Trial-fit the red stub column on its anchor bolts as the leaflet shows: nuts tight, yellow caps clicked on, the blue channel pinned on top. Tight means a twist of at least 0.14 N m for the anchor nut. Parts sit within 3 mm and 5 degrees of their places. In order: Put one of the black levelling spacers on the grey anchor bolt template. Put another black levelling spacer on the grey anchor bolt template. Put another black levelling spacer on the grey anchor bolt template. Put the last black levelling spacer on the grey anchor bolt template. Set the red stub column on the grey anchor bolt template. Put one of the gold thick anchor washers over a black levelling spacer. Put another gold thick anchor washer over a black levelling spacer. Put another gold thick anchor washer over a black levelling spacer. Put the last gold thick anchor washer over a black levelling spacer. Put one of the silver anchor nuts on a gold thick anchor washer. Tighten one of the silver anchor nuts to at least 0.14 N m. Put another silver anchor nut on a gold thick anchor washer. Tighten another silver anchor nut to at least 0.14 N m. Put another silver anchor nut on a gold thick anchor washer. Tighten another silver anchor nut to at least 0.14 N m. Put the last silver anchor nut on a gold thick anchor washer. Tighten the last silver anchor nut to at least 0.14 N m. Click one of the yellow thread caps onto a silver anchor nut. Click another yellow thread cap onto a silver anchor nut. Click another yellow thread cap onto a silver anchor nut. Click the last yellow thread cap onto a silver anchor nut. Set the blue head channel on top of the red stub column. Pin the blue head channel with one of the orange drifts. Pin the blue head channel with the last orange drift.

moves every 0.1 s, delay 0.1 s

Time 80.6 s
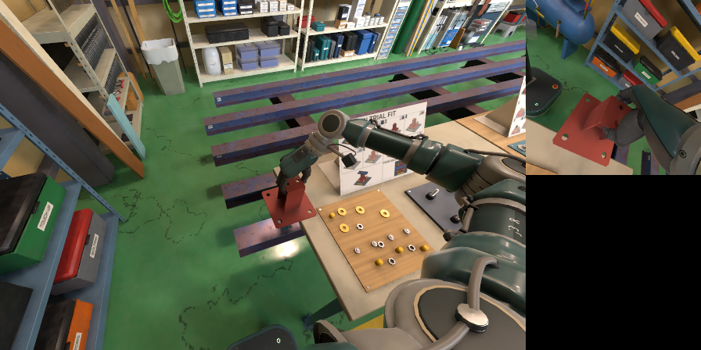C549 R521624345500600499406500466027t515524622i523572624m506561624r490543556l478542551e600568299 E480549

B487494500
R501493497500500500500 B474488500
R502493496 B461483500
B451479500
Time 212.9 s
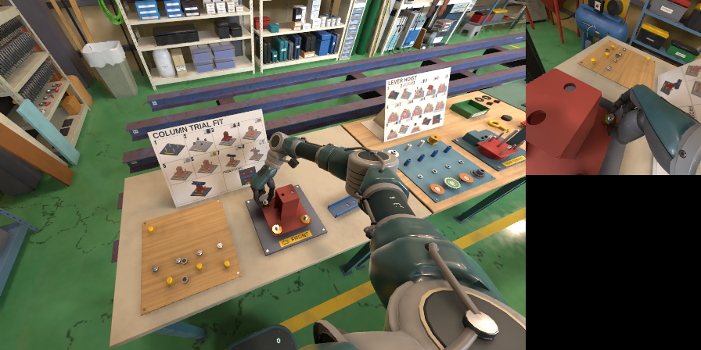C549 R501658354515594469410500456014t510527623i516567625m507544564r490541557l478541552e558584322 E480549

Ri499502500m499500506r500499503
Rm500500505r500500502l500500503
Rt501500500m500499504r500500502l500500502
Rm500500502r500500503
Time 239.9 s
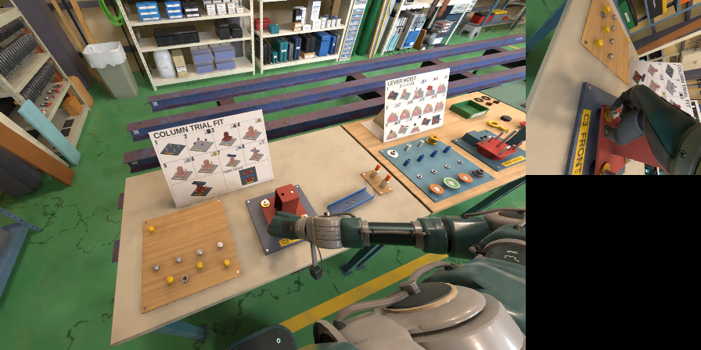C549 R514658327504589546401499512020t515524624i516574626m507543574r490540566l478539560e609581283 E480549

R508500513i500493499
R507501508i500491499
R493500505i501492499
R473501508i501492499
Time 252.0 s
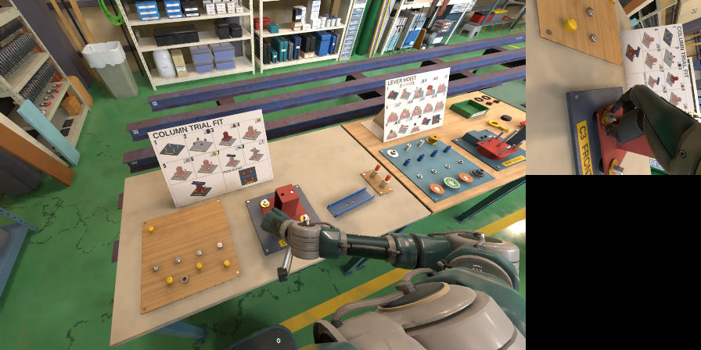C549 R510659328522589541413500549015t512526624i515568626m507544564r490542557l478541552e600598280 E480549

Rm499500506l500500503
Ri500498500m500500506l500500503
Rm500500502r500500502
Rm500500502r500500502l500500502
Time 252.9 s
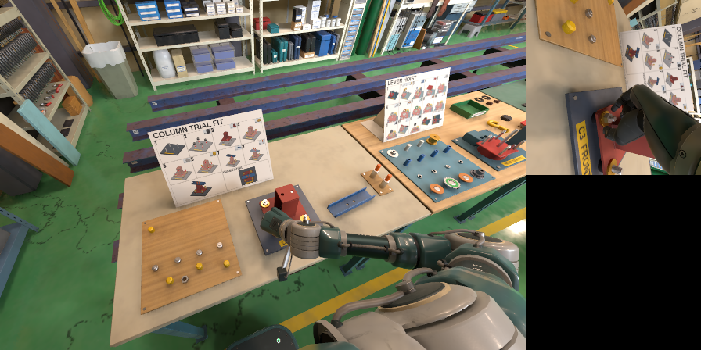C549 R510656328522589540413500549020t514522624i515572625m506543574r490541566l479540559e600598281 E480549

R462479481492511505500
R456489478491513507500
R458494479490514507500
R463497481490514508500
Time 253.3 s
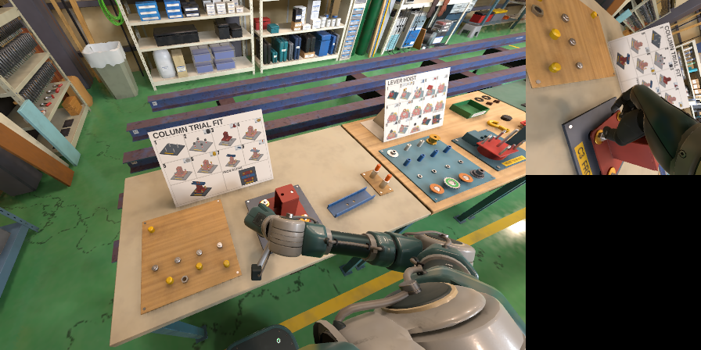C549 R496646321520594528421499561020t514522624i515572625m506543574r490540566l479540559e588609284 E480549

R465499482491514509500
R467500482492514509500
R467501482492514509500
R468502483493514510500e469518487
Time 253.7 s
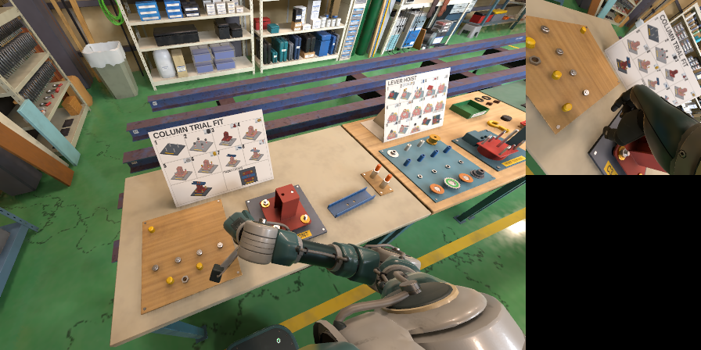C549 R481645313512599510436500576020t514522624i515572625m506543574r490540566l479540559e570623282 E480549

R469503483493514511500
R469503483494514511500
R468504482495514511500
R467506481495514512500
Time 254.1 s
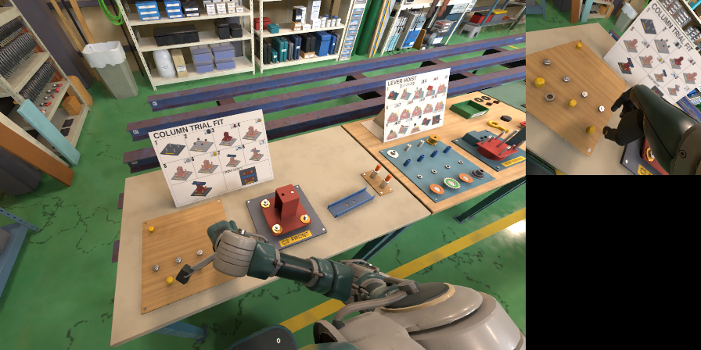C549 R467647305497600498453500588020t514522624i515572625m506543574r490540566l479540559e556631275 E480549

R465508480495514512500
R463510478496513512500e474510473
R461513477497513512500e475507473
R466521480499511510500
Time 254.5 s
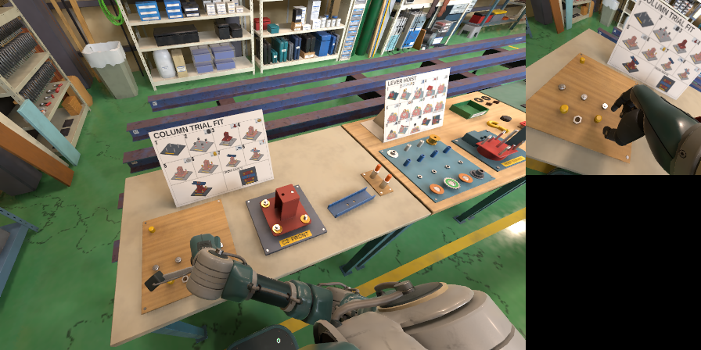C549 R451650297478597493473501596020t514522624i515572625m506543574r490540566l479540559e544636263 E480549

R474527484499508508500
R486519491499505505500
R495507496
hold
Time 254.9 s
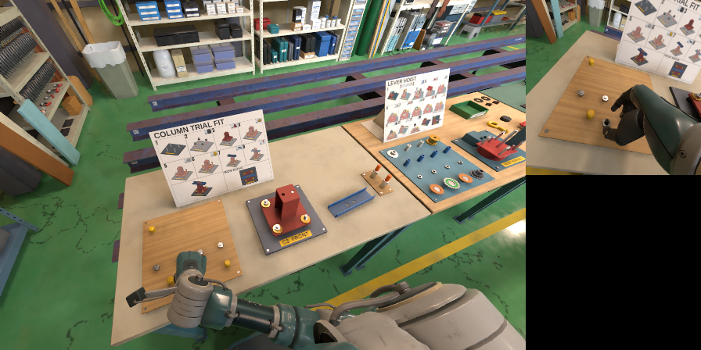C549 R440659291466594494485501599020t514522624i515572625m506543574r490540566l479540559e539638254 E480549

hold
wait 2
R500500500
hold
hold
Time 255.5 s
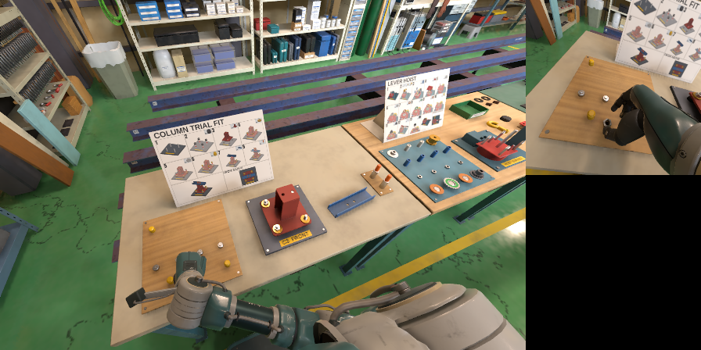C549 R439659291466594495486500599020t514522624i515572625m506543574r490540566l479540559e539638254 E480549

R500500499
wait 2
R500508499501501500500
R500516499
R499517499
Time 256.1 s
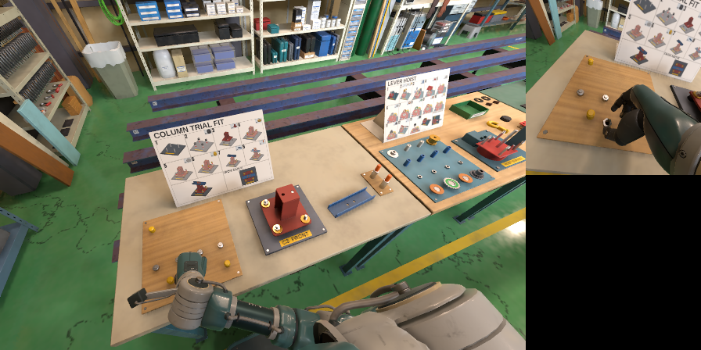C549 R440661291466594495486500599020t514522624i515572625m506543574r490540566l479540559e539638253 E480549

R499514499
R500511499
R500508499
R500504499e501500503
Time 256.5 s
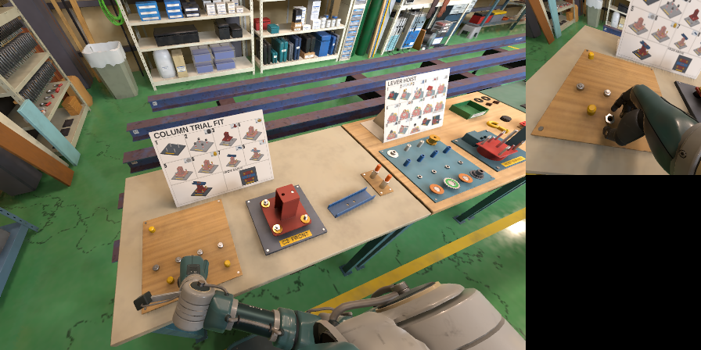C549 R439667291466594496486500599020t514522624i515572625m506543574r490540566l479540559e541638252 E480549

Rt501500500
hold
R499502499
Rt500502500i500498500
Rt500504500i500495500
hold
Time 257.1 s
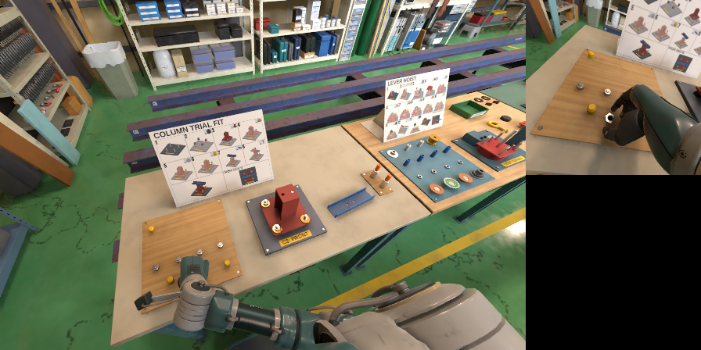C549 R439667291465594495486500599020t515522624i515571625m506543574r490540566l479540559e541638253 E480549

Rt500504500i500495500
R499502500t500504500i500495500
Rt500504500i500495500
Rt500505500i500495500
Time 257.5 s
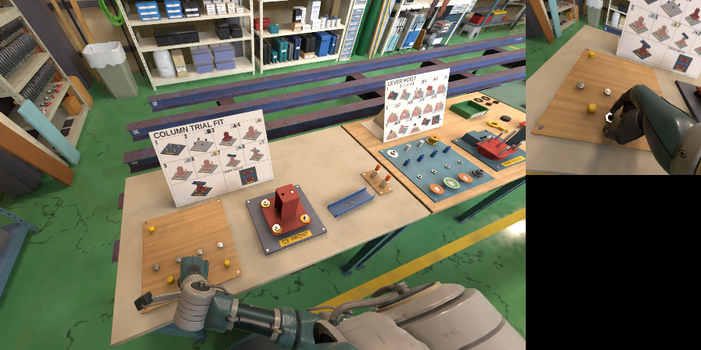C549 R439667291465594495486500599015t515524624i515566625m506543574r490540566l479540559e541638253 E480549

Rt499505500i500495500
Rt499506500i500495500
Rt499507500i500495500
Ri501494500
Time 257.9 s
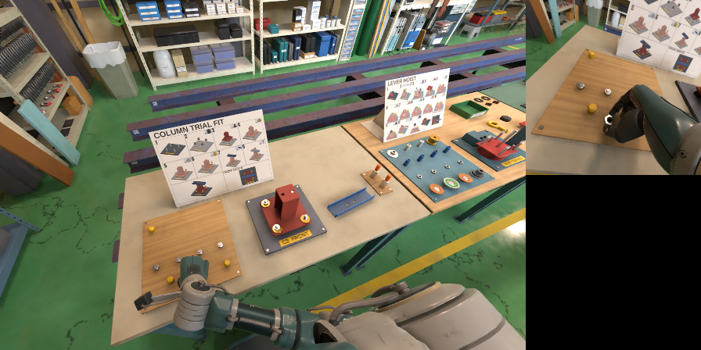C549 R439667291465594495486500599010t516526625i516560626m506543574r490540566l479540559e541638253 E480549

Rt500506499i501496499
Rt500511497i501491497m500500498r500501498l500500499
Rt501517494i502487494m500500497r500500497l500500497
Rt500518494i502487494m500500497r500500497
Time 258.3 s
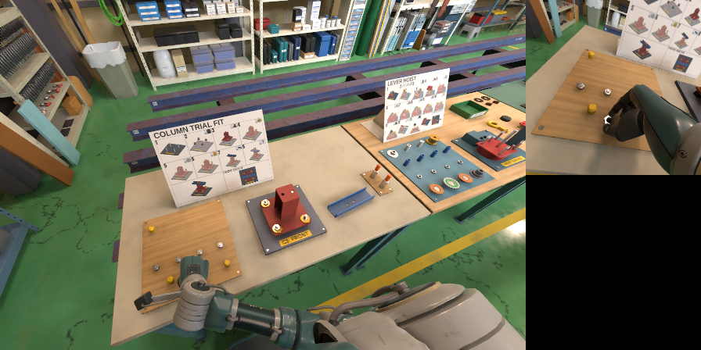C549 R439667291465594495486500599008t516527625i516557626m506543574r490540565l479540559e541638253 E480549

Rt501519495i503485495m500500497r500500497l501500498
Rm500500497r500500497l501501498
Rm500500497r500500497l501501498
Ri502484494m500500497r500500497l500500498
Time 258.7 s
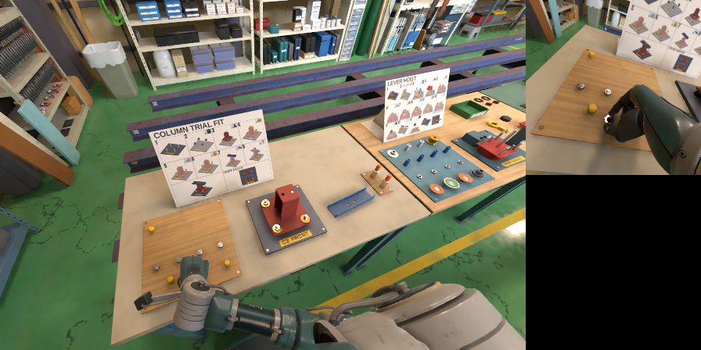C549 R439667291465594495486500599007t516529625i517558626m506543570r490540562l479540556e541638253 E480549

R499501500t500517495i501485494m500500497r500500497l500500498
R499495500t500516496i501486495m500500497l500500498
R501487501t500515496m500500497r500501498l500501498
R509479505t501511498i501491497
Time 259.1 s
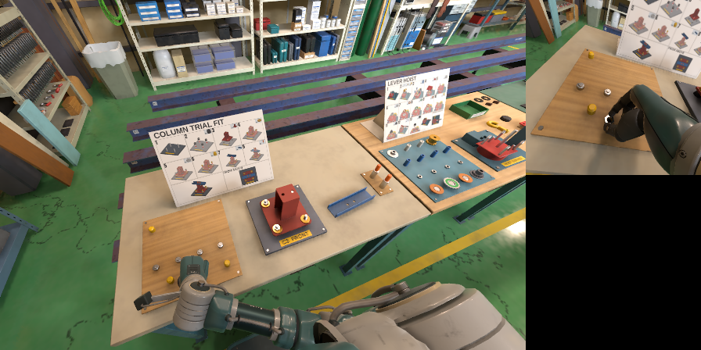C549 R439667291466594495486500599007t515529625i516557626m506544566r490540558l479540553e541638253 E480549

R520476510500499499500t501507498i501494498m500501499r499502499
R533478515500497499500m500501501r499501501l500500501e529496515
R543480519500496500500i501493498m500500502e542492518
R548482521500496500500m500500502r500500502l500499502e548488518
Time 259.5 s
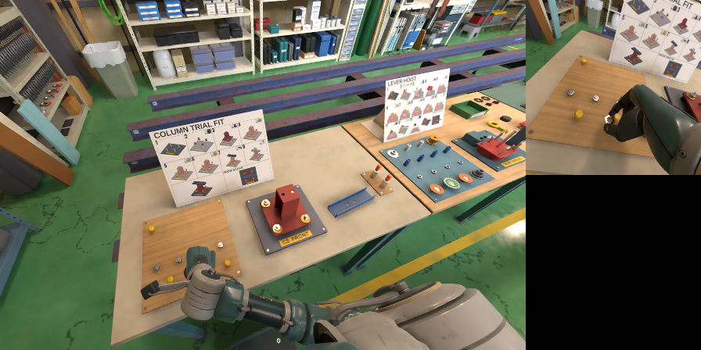C549 R448657295466594495484500599008t515529625i516558626m506544564r490542557l478541552e547637257 E480549

R549483520500495500500e550484517
R549484519500495499500e552480516
R548484518501495499500e553474515
R548484519501496500500m500500501r500500501e555468514
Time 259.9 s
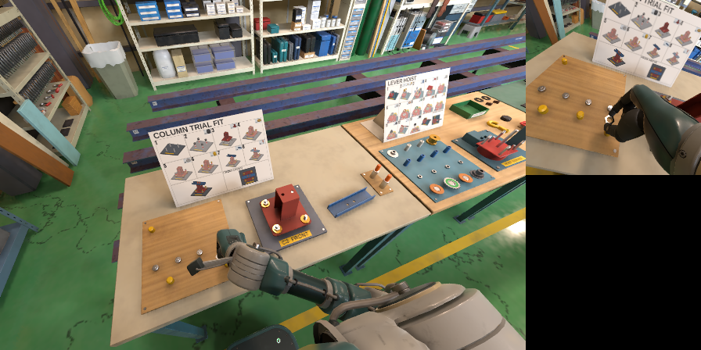C549 R469650304467594493478500597008t515529625i516559626m506544566r490542559l478540554e568630264 E480549

R548483519500496500500e556461512
R548483518500497500500e555453510
R548482518500497500500e554445508
R548482518e552436507
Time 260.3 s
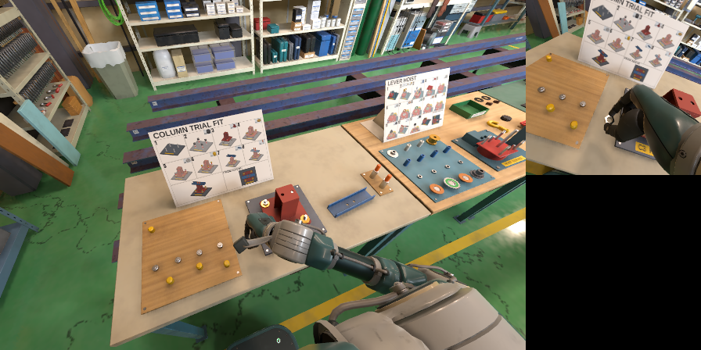C549 R490643313467594491472499596008t515529625i516559626m506544567r490541560l478540554e592614269 E480549

R546482518500498500500e547429506
R536485515t501506499m500500501l501500501e535434505
R527489512
R523491510
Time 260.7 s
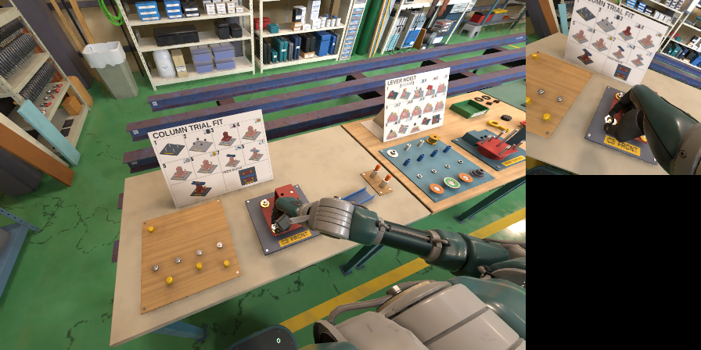C549 R509636320468594490469499595008t515529625i516559626m506544567r490541560l478540554e610587271 E480549

R521491509500499500500
R516492508e508459503
R513493508500499500500e506491488
R515494508e506508478
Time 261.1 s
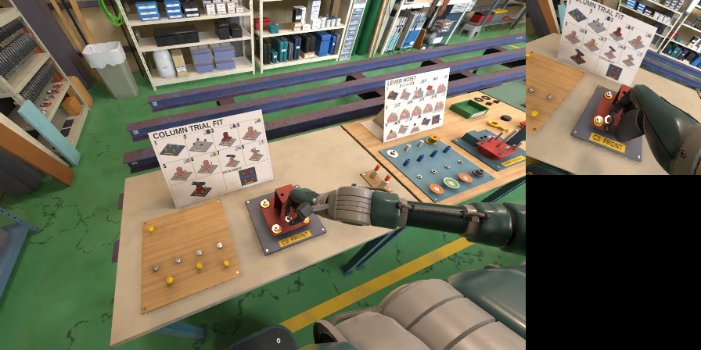C549 R519632325467594490468499595008t515528625i516558626m507544568r490542560l479540555e616565274 E480549

R515494507e505513476
R515494507e503515477
R516494509e502515479
R524497517500499500500e501516480
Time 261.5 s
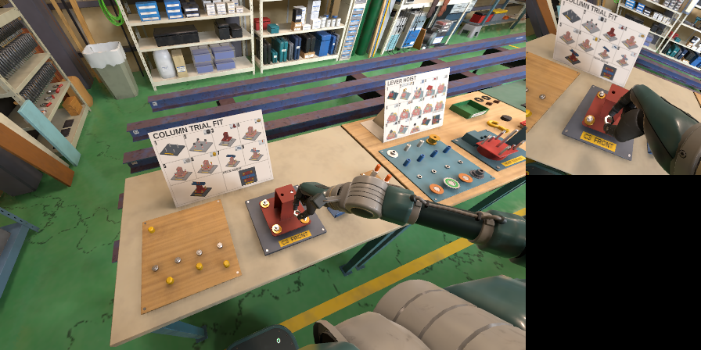C549 R526629329467594490468499595008t515528625i516558626m507544568r490542560l479540555e617569265 E480549

R531502525e500510487
R521520523t501508498e500497505
R506541516500499500500t502509498i502492497m500500499l500500499
R498548508t502510498i502490497r500500499
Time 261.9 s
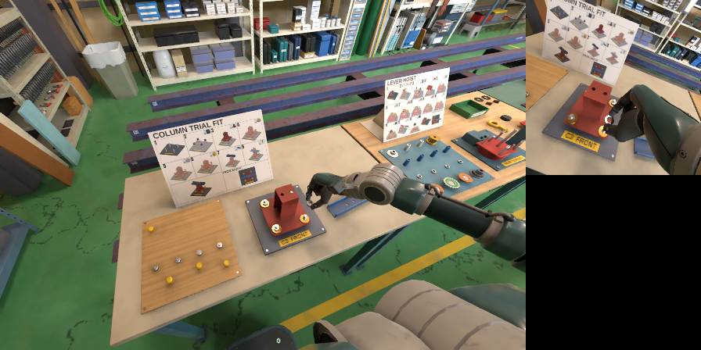C549 R536632338467594489467499594008t515528625i516558626m507544568r490542560l479540555e617572262 E480549

R498544503501500500500t502511497i502489496m500500497r500501498l500501498e495503517
R499530499t501512497i501488496r500501497
R499512497t501513497m500500497l500501498
R499502497t501512497r500501498
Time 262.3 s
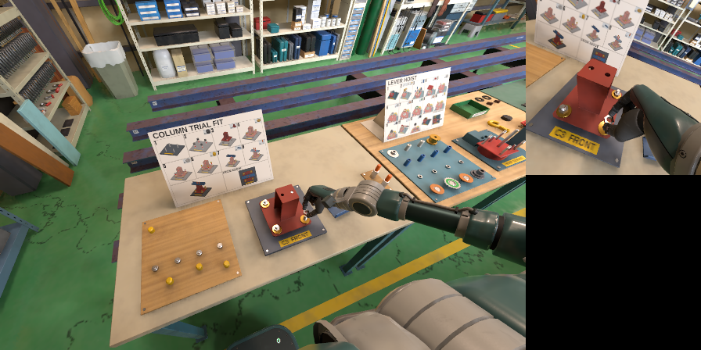C549 R536650340467594489466499594007t516529625i516558626m507544565r490542558l478541553e616572270 E480549

Rt500509498i501492497
Rt500507499i501494498m500500501r500500501l501500501
R499501499500499499500m500500502r500499502l501499502
R499502498501499497500i501493498m500500503r500499502
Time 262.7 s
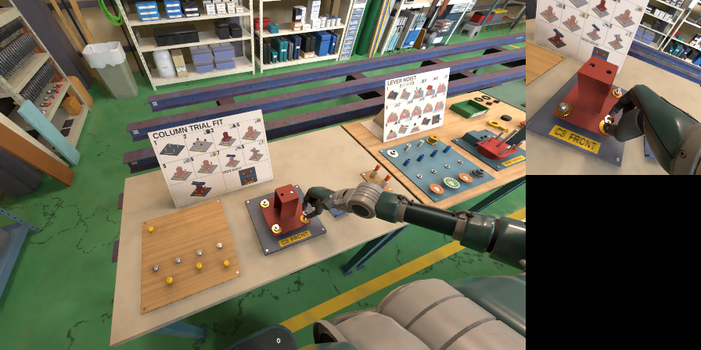C549 R536651340467594489466499594008t516529625i516558626m507544564r490543557l478541552e616573270 E480549

R500504498501500497500r500499502
R499505498
R499505499
R499505499
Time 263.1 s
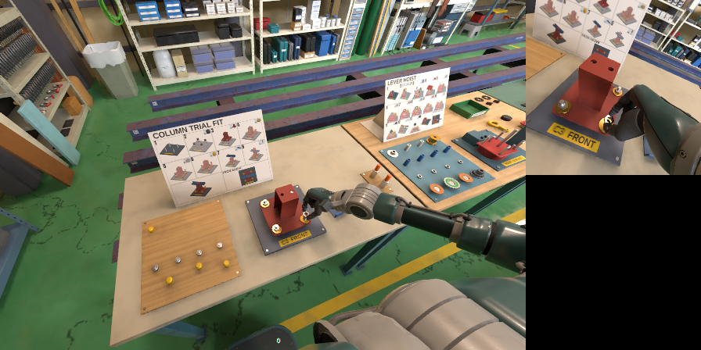C549 R536652339470595490466499594008t516529625i516558626m507544567r490542560l479540554e615576269 E480549

R499508499
R499511499
R499508499
R499503499
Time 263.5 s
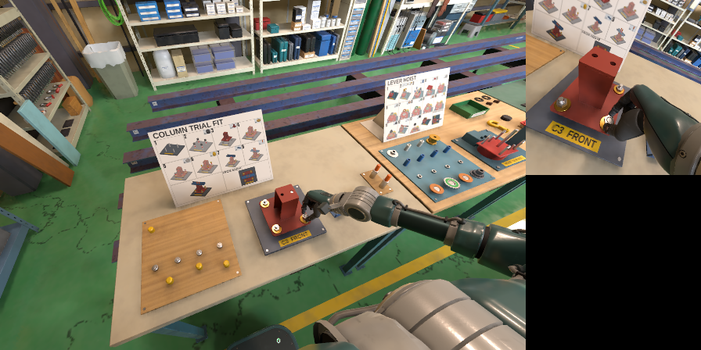C549 R536656340470595490466499594008t516528625i516558626m507544567r490541560l479540554e614579268 E480549

Rt500509498i501493498l500500501
Rt500510497i501492497
Rt500511497i501490497m500500499r500500499l500500499
R498502497499510501500t500513497i502489497m500500498r500501498l500501498
R499502494499523502500i502489496m500500497r500501497
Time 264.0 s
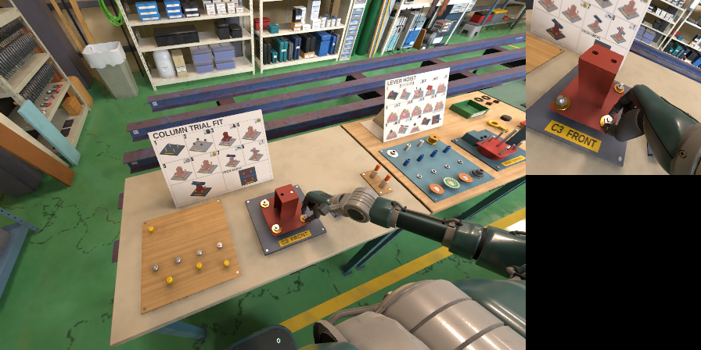C549 R536657340470595490466499594008t516528625i516557626m507544567r490541560l479540554e614580268 E480549

R500501493499531502500l500501498
R500501494500533501500t504513497i502488496m500500498r499501498
R499501495500534500500t504511497
R498501495500533499500t504510497
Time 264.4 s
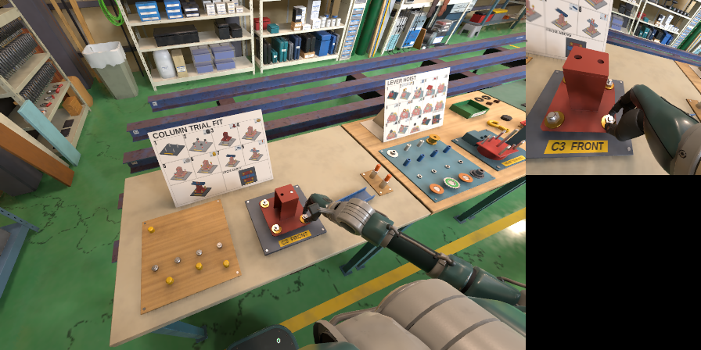C549 R536657339465594502505500600006t514530625i516559626m507545564r490543557l478542552e606601251 E480549

R498501496500524500500
R498501497500511500500
hold
hold
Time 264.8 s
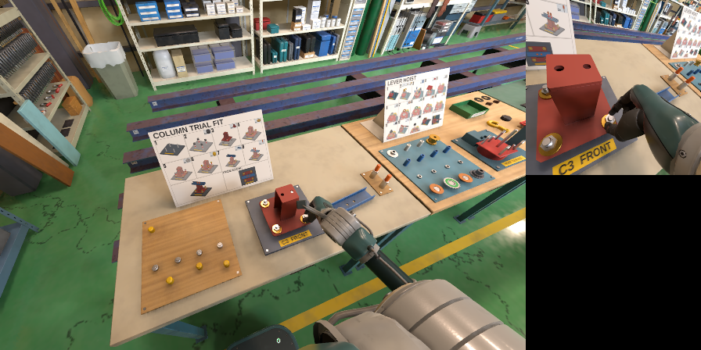C549 R537657339468594514538499592006t515531624i516560626m507545563r489543556l478542551e593616242 E480549

Rt502506499i501491497
Rt500502500i500498500
Rt500499500i500501500
R498501498t500499500i500501500
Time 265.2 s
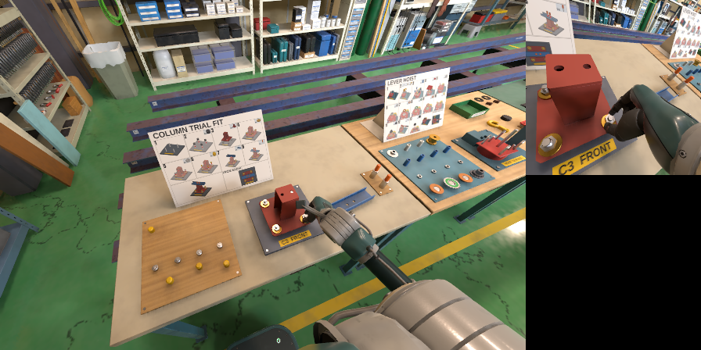C549 R537657339468594514538499592008t515530625i516561627m507545563r489543556l478542551e593616242 E480549

Rt500498500i500501500
Rt500497500i500501500
Rt500493500i499508499m500500502r500499502l500499501
Rt500492500i499511498m500499505r500500504l500500503
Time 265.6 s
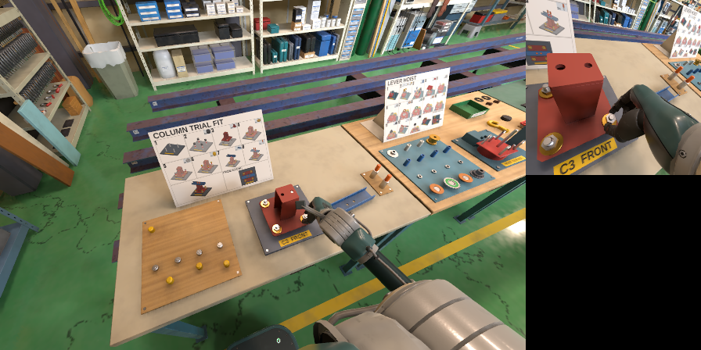C549 R537657338468594513538500592011t515528625i516564627m507545563r489543556l478542551e593616242 E480549

Rt500496500i499508498m500499504r500499504l501498505
Ri500502500m500499507l501499503
R496500498i500498500m499500506r501497504l501498503
R485501493m499500505l501499503
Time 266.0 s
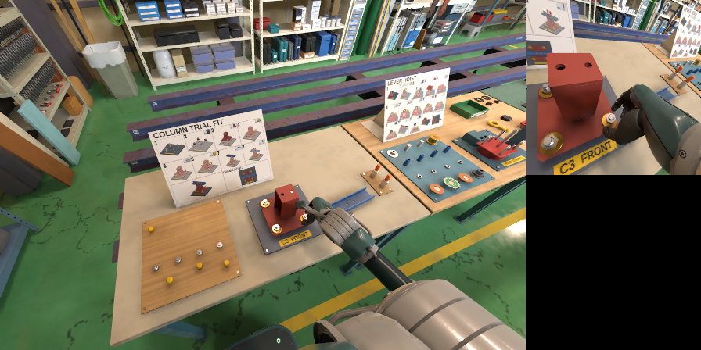C549 R537657338468594513538500592020t515522625i515572626m507543570r490542561l478540556e593616242 E480549

R479501490t500501500r500498503e491508500
R488501492r500500502l500500502e498502499
R503500495m500500501e505495496
R511500497r500501501l500500501
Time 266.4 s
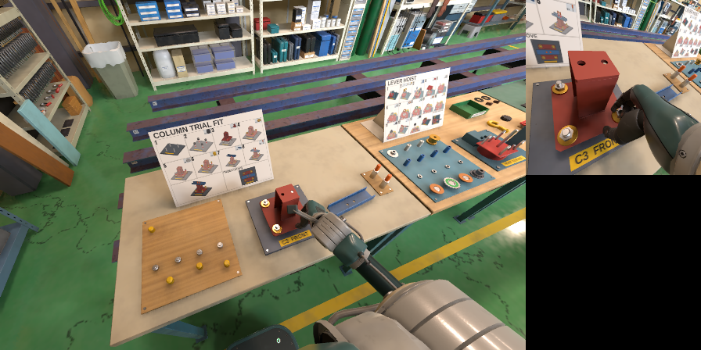C549 R532657335468594513538500592019t515523625i515571625m506543573r490540565l479539559e591619242 E480549

R513500497r500501501
R513500493
R511500488i498495499
R508500488i499492499
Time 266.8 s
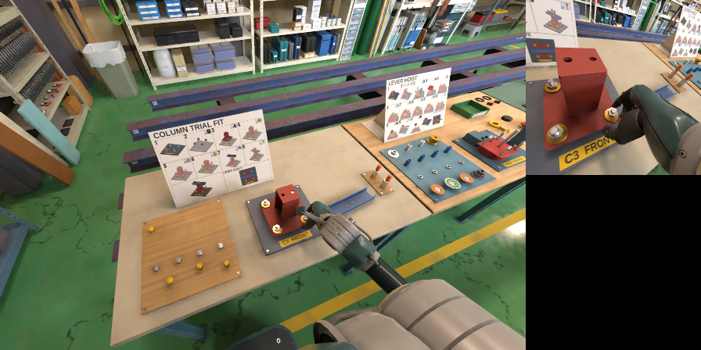C549 R536657334468594514538500593022t515523625i515577626m506543574r490540566l479539559e594616238 E480549

R506500497i500490499
R511500518i501491499
R513500532i501494499
R505500525i501500500
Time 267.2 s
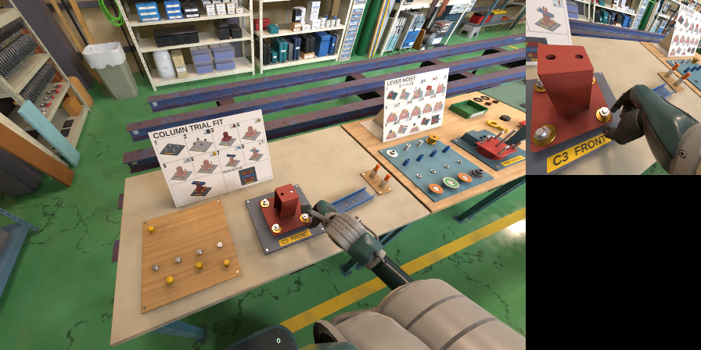C549 R541658338468594514538500592017t515523625i515568625m506543574r490541566l479539559e596614239 E480549

R494499510i500502501
R488499501t501500500i499503501
R485499500t504501500
R485500505t508501500
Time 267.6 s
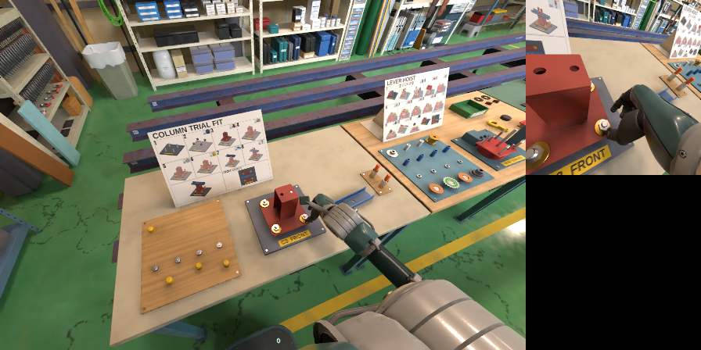C549 R539658342468594513538500592020t508522624i515570626m506543574r490541566l479539559e594615245 E480549

R487500509500500500500t510503500e495504512
R491500510t510507500
R492500502t506509499
R487501480t501506499
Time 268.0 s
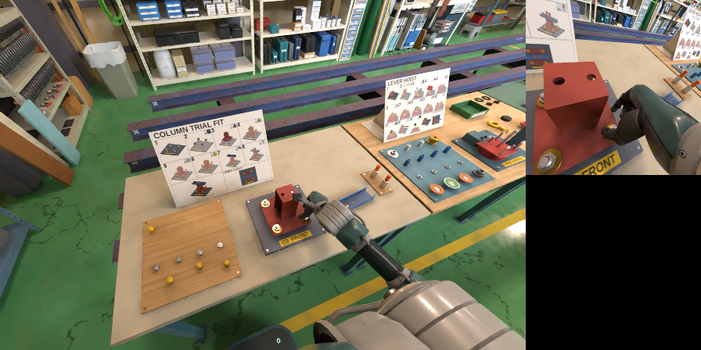C549 R535658345468594513538500593019t518522625i515570626m506543574r490541566l479539559e592617249 E480549

R484499466t497501500
R493499473t496498500
R504500489
R511501498
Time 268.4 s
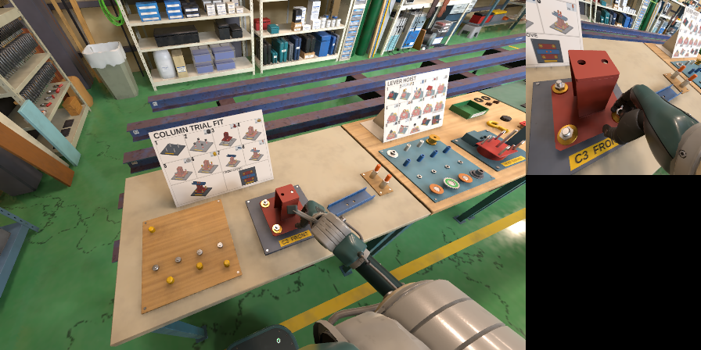C549 R531658335468594513538500593018t516524624i515571626m506543574r490541566l479539559e591619242 E480549

R514501498
R514500492i499498499
R511500488
R507500488i500492498e509491492
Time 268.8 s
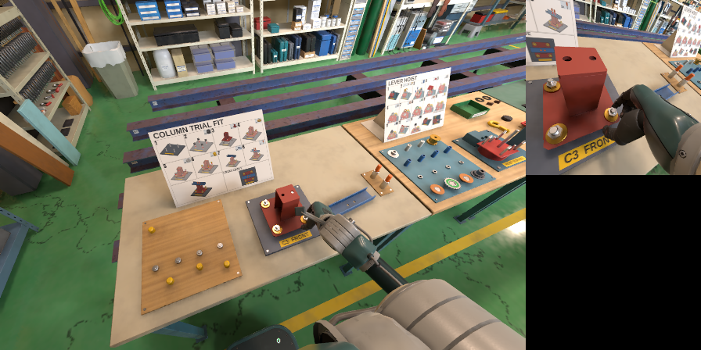C549 R537658333468594513538500593022t515523624i515577626m506543574r490541566l479539559e594615238 E480549

R506500497i501490498
R511500519i501491498
R513500533i501494499
R505500525i500500501
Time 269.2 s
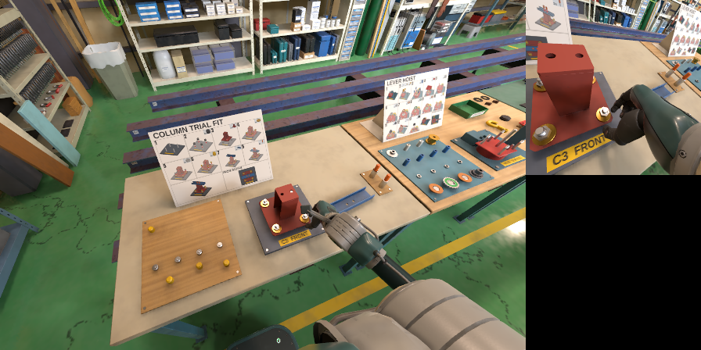C549 R541658338468594513538500593017t515523624i515568624m506543574r490541566l479539559e597613240 E480549

R494500509i500503501
R488499501i499503501
R485499501
R485499505t506501501
